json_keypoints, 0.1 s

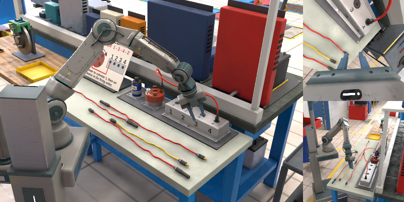R 178 -615 181, 4 -37 -93, 16 -92 37, 33. Base. Camera -1117 -478 983, 87 5 -49, 6 -100 1
{"arm": {"points": [173.0, -570.7, 292.9, 173.6, -590.3, 171.5, 182.4, -639.0, 191.1]}, "base": [0.0, 0.0, 0.000]}

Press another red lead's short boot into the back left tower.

{"arm": {"points": [179.8, -561.2, 264.8, 155.7, -582.3, 145.8, 176.1, -631.6, 163.7]}, "base": [-0.2, 0.0, 0.000]}
